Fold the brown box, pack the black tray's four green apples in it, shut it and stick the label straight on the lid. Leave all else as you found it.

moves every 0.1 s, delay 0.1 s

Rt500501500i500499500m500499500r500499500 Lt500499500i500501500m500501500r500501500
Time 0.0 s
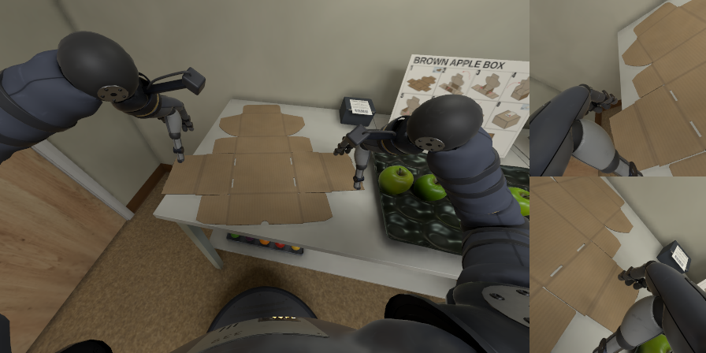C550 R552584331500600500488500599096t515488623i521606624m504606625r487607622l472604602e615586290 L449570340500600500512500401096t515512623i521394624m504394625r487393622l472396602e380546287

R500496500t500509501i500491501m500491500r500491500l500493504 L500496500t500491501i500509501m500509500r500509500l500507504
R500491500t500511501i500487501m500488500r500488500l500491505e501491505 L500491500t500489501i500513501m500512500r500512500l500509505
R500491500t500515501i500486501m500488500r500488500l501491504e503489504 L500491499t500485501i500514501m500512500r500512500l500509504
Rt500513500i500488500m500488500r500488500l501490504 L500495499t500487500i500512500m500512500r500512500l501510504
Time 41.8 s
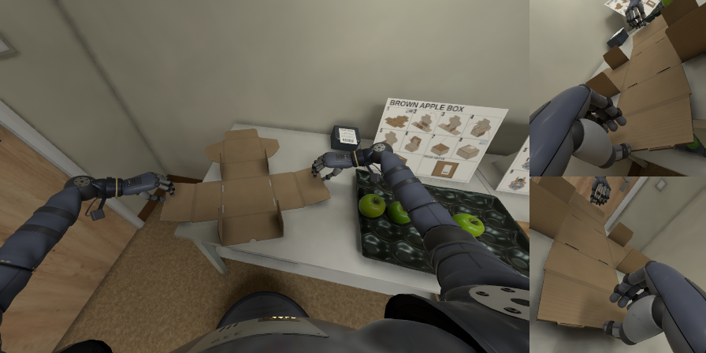C550 R552634368464593507408464517026t513521626i521562625m504562625r488562622l472565609e605602287 L410634346532593519419537455024t512476625i521438625m504438625r488437621l472435609e372592251

R470479495t506519496e500498502 L530479505t507483496
R468486495t508522496 L532486505t507481496
R472494496t508523495 L527494505t508481496
R494503500499500504500t508519496 L503503502500500496500t506488497
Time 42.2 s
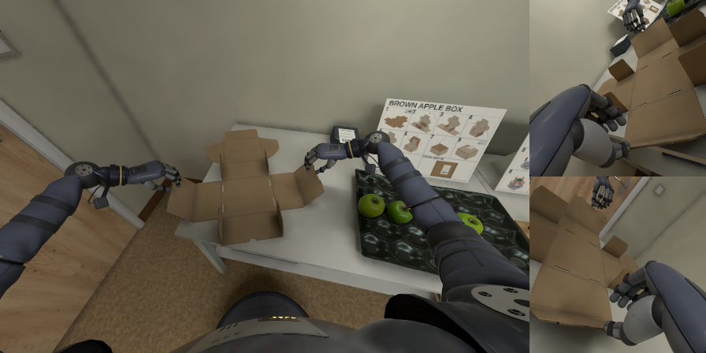C550 R541624367465593508408464517016t514532624i521562625m504562625r488562622l472565609e604601290 L421624348531593519418537455011t514463622i521438625m504438625r488437621l472435609e371591255

R521508505500500506500 L477507498502501494500
R538514505501497509500t501500501 L462514493503504492500t501502501
R542522506501493510500t498488503i500504500m500504500r500505500l501505500 L458521492504506491500t498512503i500496500m500496500r500496500l500496500
R531529505501491509500t496482503i500507500m500507500r500507500l501507500 L469528496504508492500t496518504i500494500m500493501r500493500l500493500
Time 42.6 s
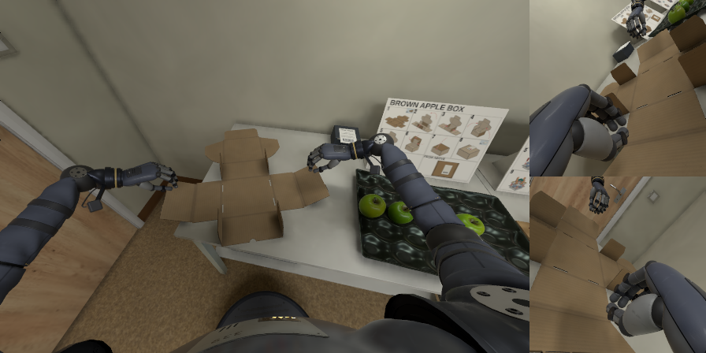C550 R551628368455589507412455514003t520544621i521562625m504562625r488562622l472565609e604602289 L411628346541589520421545460005t519457621i521438625m504438625r488437621l472435609e373594251

R516530504501491507500t495483502m500506500l500506500 L482531499503509494500r500494500
R506519502500494504500t496489501 L493520500502506497500t497509501m500497500
R502505500500498501500i500501500 Lt499504500
hold
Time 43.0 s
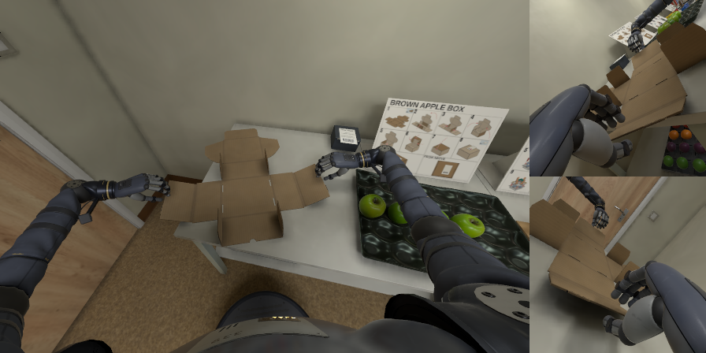C550 R558638369447585502416447504028t515526624i521569625m504569625r488569622l472571609e599602293 L404638344550585520421553470028t515474624i521432625m504431625r488431621l472429609e378598255

hold
R490505497 L508504501499501500500
R480507495500501499500 L518507503
R475499494 L524499504499501500500
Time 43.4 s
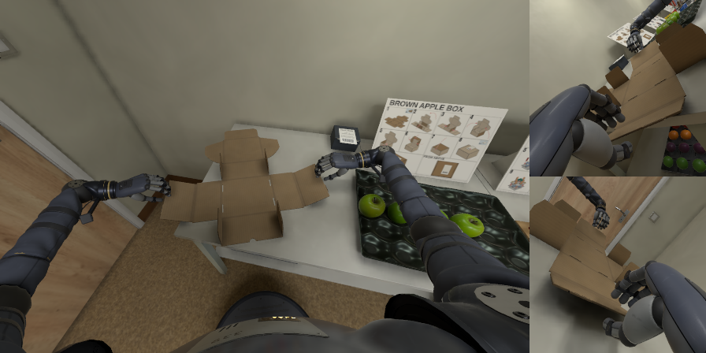C550 R555639368447585502415447505029t515525624i521569625m504569625r488569622l472571609e599604291 L407639345549585519421553470029t515475624i521432625m504432625r488431621l472429609e378599256

R474486495 L526486504e498497499
R474475496 L526474504
R474468496500500499500e506496499 L526468504500500501500
R474465496500500498500 L526466504499500502500
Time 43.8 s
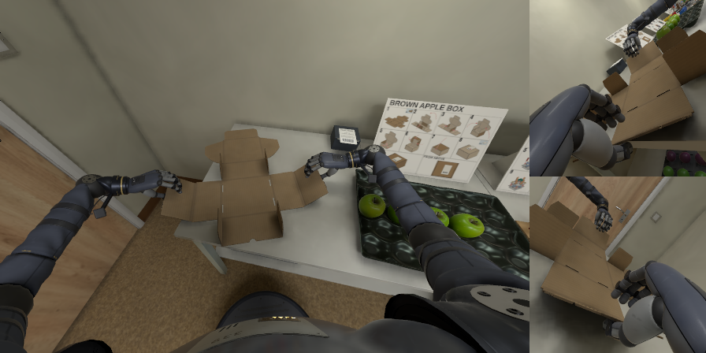C550 R543632366448586503415448505030t515524624i521569625m504569625r488569622l472571609e600605290 L418631347549585518420552470030t515476624i521432625m504432625r488431621l472429609e377597256

R473465496500500497500 L527466504499500503500
R470469495500500496500t501502500 L530469504499500504500t500498500
R466473494500500496500 L534473505498500505500
R463477494500500496500t501503500 L537477506498500504500
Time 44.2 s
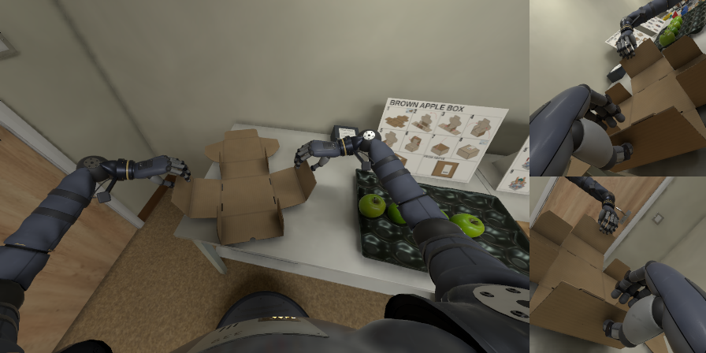C550 R531617364454589503412454505031t514523624i521569625m504569625r488569622l472571609e599602293 L431617349544589516417547469031t515477625i521432625m504432625r488431621l472429609e376593261

R461481495500500495500t501504500 L538481506499500504500t501497500
R460485494500500496500 L540485506499499503500t501496499e507495520
R459488494500500498500t501504500 L540488506499499502500
R463493494 L537493506500500501500
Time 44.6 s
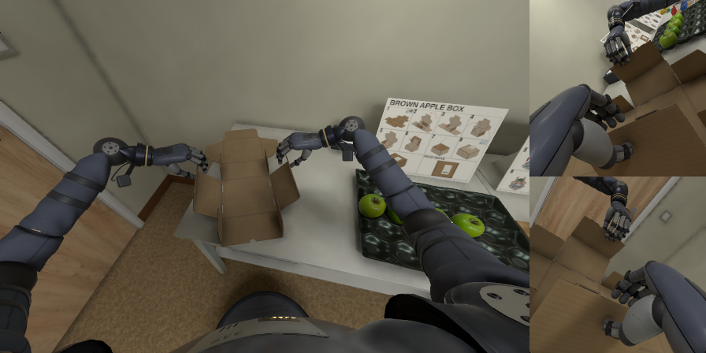C550 R513609361460591503409460505029t515525625i521569625m504569625r488569622l472571609e593601300 L448609351538591514415541467029t515476625i521432625m504432625r488431621l472429609e379592270

R469496495 L531497505
R482499497 L518499503
R494499499500500500500t501502499r500498499 L505498501
R502492500500500499500 L498491500500500501500r500502500
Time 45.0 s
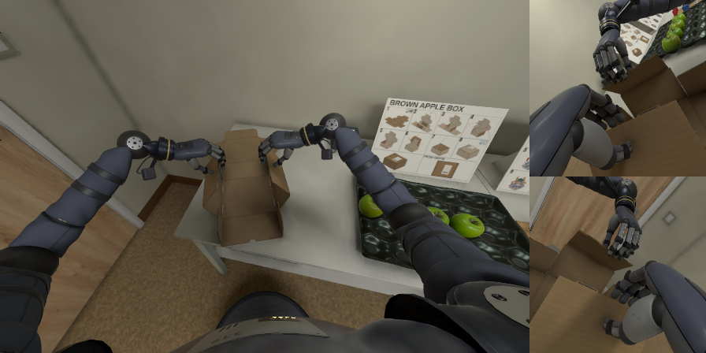C550 R502608360460592503408460505029t515525625i521569625m504569625r488571622l472571609e588601302 L459608353538592514414540468029t515475624i521432625m504432625r488429622l472428609e383593274

R505482501500501497500r500497499 L496481499499500503500t500498500
R507471501500501496500 L494471499498500504500
R507465501500500495500r499500500 L493465499498500505500
R507468501499500495500r500501500 L493468499499500505500
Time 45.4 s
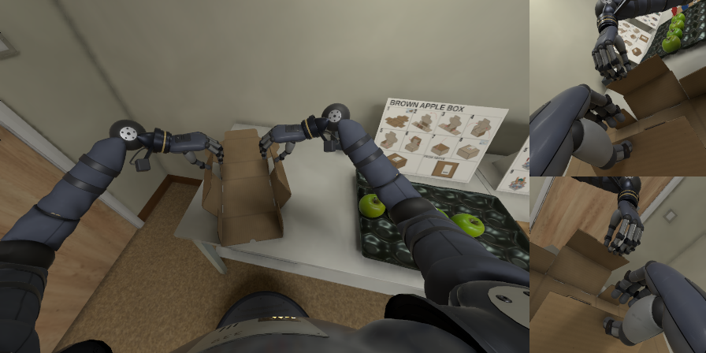C550 R505598360465594503407465506028t515526624i521569625m504569625r488569621l472571609e589595307 L456598353533594512412535467028t515474624i521432625m504432625r488431622l472428609e381586278

R505476501499500496500t500499500 L494477499499500504500t500501500
R503487501 L496488500t500502500
R501496500500500499500t499498500 L499496500
hold
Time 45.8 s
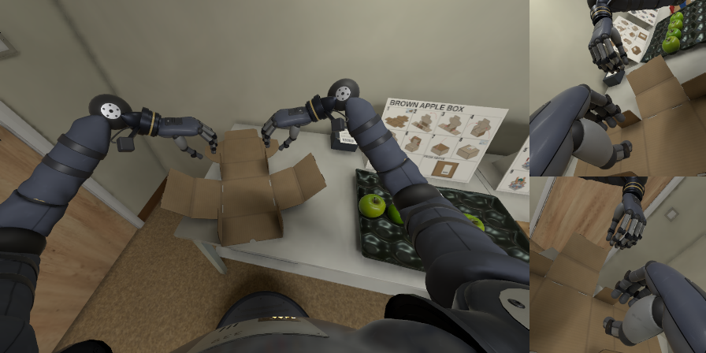C550 R507590360469595502405469506028t515526624i521569625m504569625r488570621l472571609e589590310 L454590352529595511411531467028t515475624i521432625m504432625r488431622l472428609e381582280

hold
R501507489502498498500 L505512502499500503500t500496500i500505500m500504500r500505500l500504500
R502514477505497496500 L511526505498500506500m500505500l500505500
R504520467507496494500e520506483 L516536506497501508500t500496500i500506500r500505500l500505500
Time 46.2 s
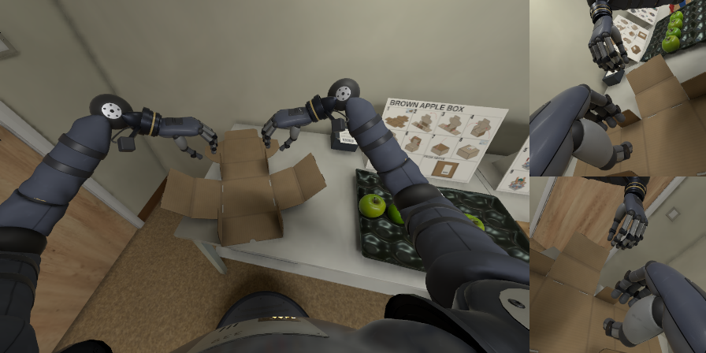C550 R507592357472596504404472503029t515525624i521569625m504569625r488570621l472571609e592592307 L456593353526596509410527466025t515474624i521434626m504433625r488433622l472430609e383583281

R504524461507496492500 L519542507496501510500t500496500m500503500r500503500l500504500
R504526458508495492500 L519545508496501511500i500503499m500501499
R504526457508495492500 L519545508496501511500t501487497i499508498m500504499e519505516
R503526457508495492500 L519545507497501511500t500498500i500501500m500501500
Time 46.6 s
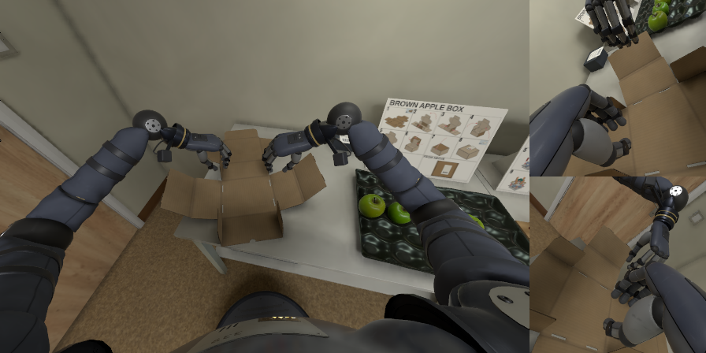C550 R509603340483597514402483494029t515525624i521569625m504569625r488570621l472571609e601595298 L463613356511599503406511467016t515469624i521439625m504437625r488437622l472435609e391587288

R503526458508495492500 L519545507497501511500t501490497i500504499m500503500
R504528461507495492500 L518546506498501508500t499505502i500495501m500499501
R504530466506496493500 L517546505499500505500
R502531479504498496500 L515544503500500503500t499507502
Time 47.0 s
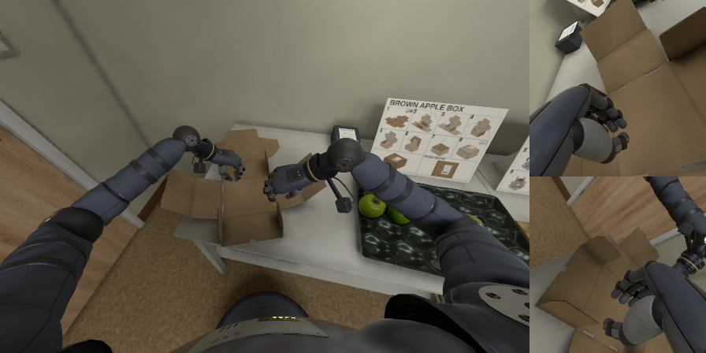C550 R511615323493597525401497486029t515525624i521569625m504569625r488570621l472571609e607598289 L470633359497600498405496468009t516463623i521441625m504439625r488437622l472435609e401592293

R500528492 L512539502
R500517498 L507530501
R500505500 L502520500
L500509500
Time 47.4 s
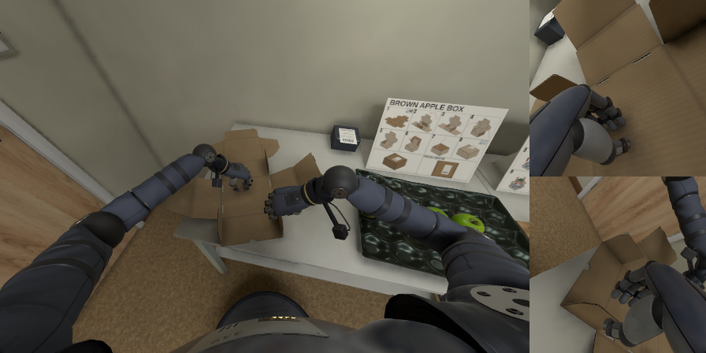C550 R512624319495596527401499485029t515525624i521569625m504569625r488570621l472571609e608600285 L475648360495600498405495468015t515469625i521440625m504439625r488437622l472435609e406597292

hold
L498508500499500501500m500498501
Li500496502m500497501
hold
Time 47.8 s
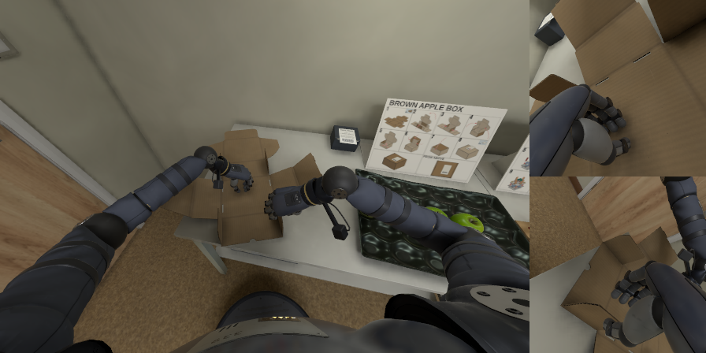C550 R512624319495596528401499485029t515525624i521569625m504569625r488570621l472571609e608600286 L476648360496600499405496468014t515469625i521441624m504440625r488437622l472435609e407597293

Li500495502
L497508499i501494502m499497501
R499500502 Li501493502
R499500503 Li501492502m499497501
hold
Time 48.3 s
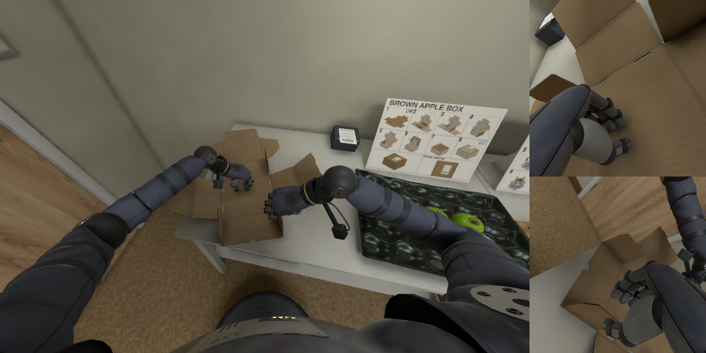C550 R511624320495596527401499485029t515525624i521569625m504569625r488570621l472571609e608600286 L476648360496600499405496468015t515469624i521441625m504438625r488437622l472435609e406597293

Li500492502
L498508499i500491502
R500501501 Lm500498502
R500505501
R500512501500500499500 Li500490503
R501516501
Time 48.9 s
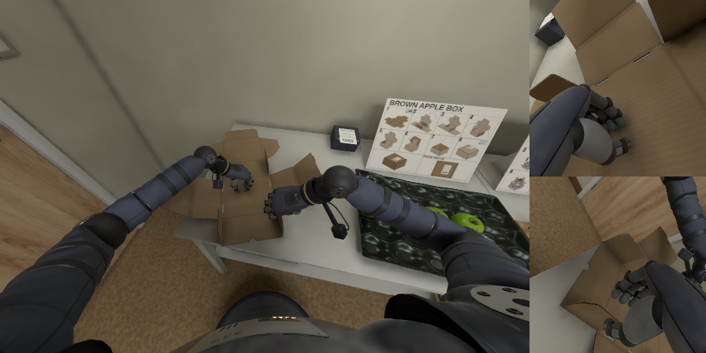C550 R512626320495596527401500485029t515525624i521569625m504569625r488570621l472571609e608601286 L475648360496600499405496468015t515469624i521440625m504438625r488437622l472435609e406597293

R501517501 Li500490503
R501518501t500504500i500496500m500496500r500495500l500495500 Li500489502m501498501
R501520501
R501521501i500496500m500495500l500495500 Li500489502
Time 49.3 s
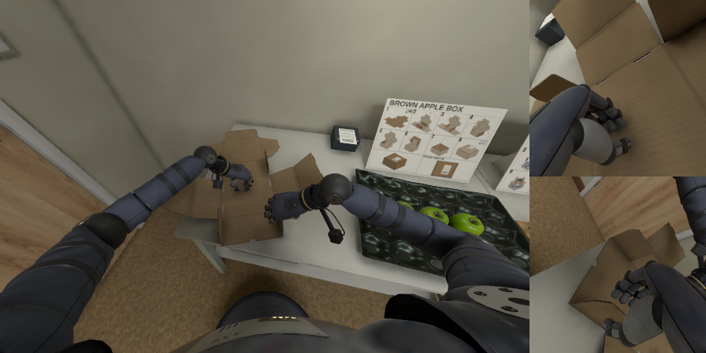C550 R512633320496596528401500485026t515526624i521567625m504567625r488567621l472569609e608602282 L475648360496600499405496468016t515469624i521439625m504437625r488437622l472435609e406597293

R501520501t500503500i500496500m500495500r500495500l500495500 Li500489502
R501516501t500503500i500496500m500495500r500495500l500495500
Rt500503500i500496500m500495500l501495500 Li500488502
Rt500503500i500496500m500495500r500495500l501495500
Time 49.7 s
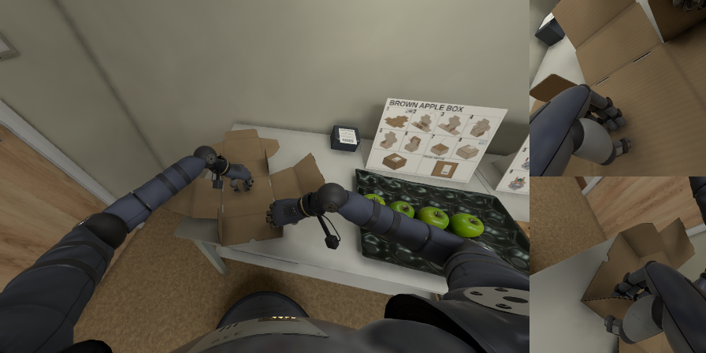C550 R512641319496596527401500485017t515530624i521562625m504561625r488561621l472563609e609604280 L475648360496600499405496468016t515469624i521439625m504437625r488437622l472435609e406597293

Rt500503500i500496500m500495500r500495500l500495500
Rt500503500i500496500m500495500r500495500l500495500
Rt500504500i500495500m500495500r500495500l500495500 Li500489503m499499502
R500500502t500504500i500495500m500495500r500495500l500495500 Lm499499501
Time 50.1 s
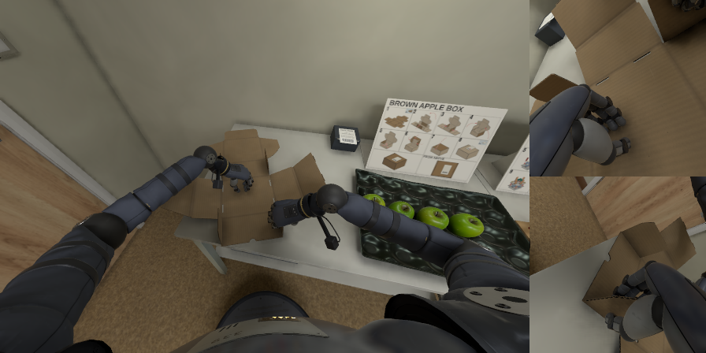C550 R512641320496596528401500485008t515534624i521558625m504555625r488556622l472557609e609604280 L475648360496600499405496468016t515469624i521438625m505437625r488437622l472435609e406597293

R499498504t500504500i500495500m500496500r500496500l500497500
R499495506t500504500i500495500 Li501488503
R498492508t500502499i500499499m500499499r500496500l500497500 Lm500499501
R497491511499499500500t500509497i500497498m500498498 Li501488502
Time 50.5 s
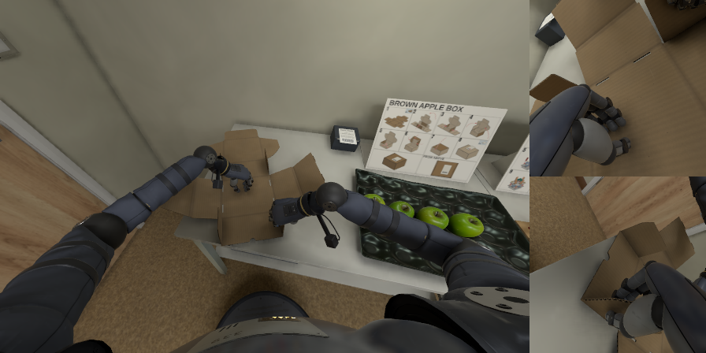C550 R512639321496596528401500485001t516536625i521552626m504552626r487552622l472553609e608603282 L475648361496600499405496468016t515469624i521438626m504437626r488437622l472435609e406597293

R497489515t500515495i500494497m500496498r500497499
R497488517t500517494i500494497m500496498r501496498
R496488520i499494498l501498499 Li501488502
R495490523501499500500m500495498 Lm500500501
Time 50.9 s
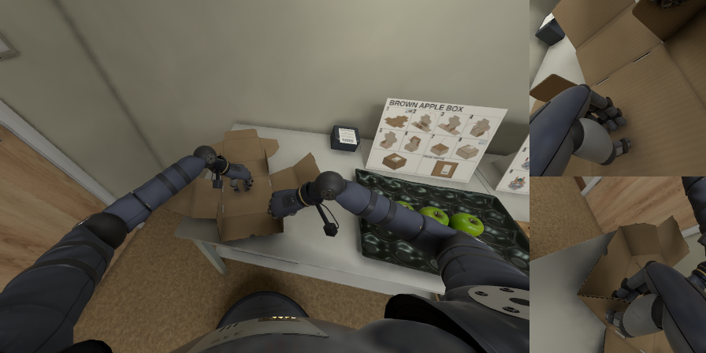C550 R511635326496596526401500484000t517537624i521551624m504551625r487551622l472551610e605602287 L475648361496600499405496468016t515469624i521438625m504437626r488437622l472435609e406597293

R494492525t498516494 Lm500500501
R494495526500499500500i500495498m501496498 Lm500501500
R495499526500499501500l501499500
R495502525501499501500t497516494
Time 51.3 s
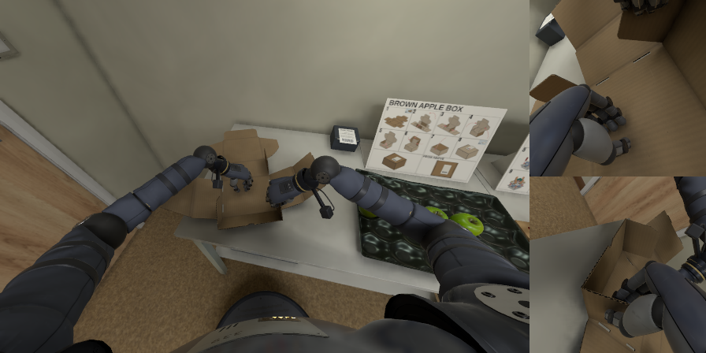C550 R509631336496596526402501481000t518537624i520550624m504551625r488551622l472550609e600601293 L475648361496600499405496468017t515469624i521437626m504438626r488437622l472435609e406597293

R495505524m500496498 Li501490502
R496507522501499500500
R497508519
R497508515
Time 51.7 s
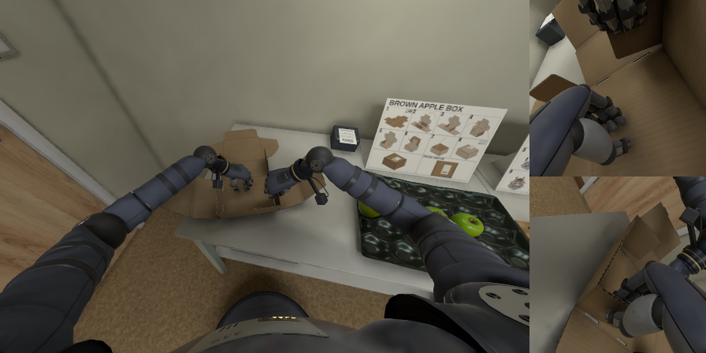C550 R508633345495596527402501480000t517537624i521550624m504551625r488551622l472550610e596601297 L475648361496600499405496468017t515469624i521437626m504438626r488437622l472435609e406597293

R498506510500500501500t496516494l502498499 Lm500499499
R498506506 Li500491502
R499509504
R499512502
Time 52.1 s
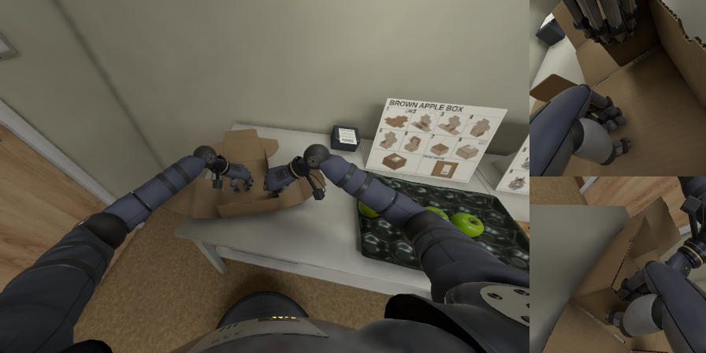C550 R507635348495596526402500479000t516537624i521550624m504551625r488551622l473550609e595602298 L475648361496600499405496468017t515469624i521437626m504438625r488437622l472435609e406597293

R499514501
R499513500 Li501492502
R500512499
Rt500516494i500496498r501496498l501499500
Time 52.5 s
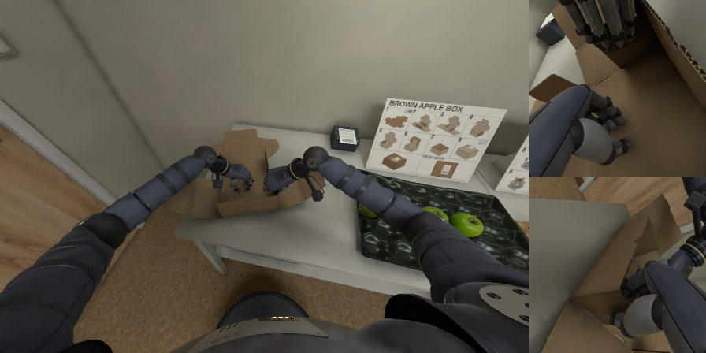C550 R507637349494596528402500479000t513537624i521550624m504550625r488550622l472550609e595603297 L475648361496600499405496468017t515469624i521437626m504437625r488437622l472435609e406597293

hold
hold
R500510500 L499506499i501493502
Rt502516494i499497499m500497499l500499499 L499503499
L499501499
